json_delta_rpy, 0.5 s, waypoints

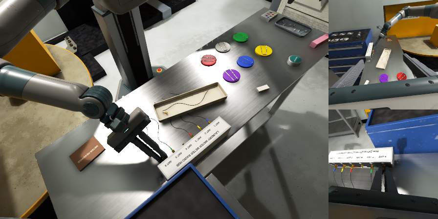R 718 -395 34, 66 20 -72, -8 -94 -33, 8. L 646 162 292, -6 -92 -38, -100 4 5, 128. Camera 900 -472 600, -46 30 -84, 67 74 -10

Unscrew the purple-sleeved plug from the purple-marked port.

{"right": {"position": {"x": -1.9, "y": 2.6, "z": -1.7}, "rotation": {"roll": -57.1, "pitch": 3.4, "yaw": -1.8}, "grip": 0.00}, "left": {"position": {"x": 0.0, "y": 1.2, "z": 0.1}, "rotation": {"roll": 0.0, "pitch": -0.1, "yaw": 0.0}}}
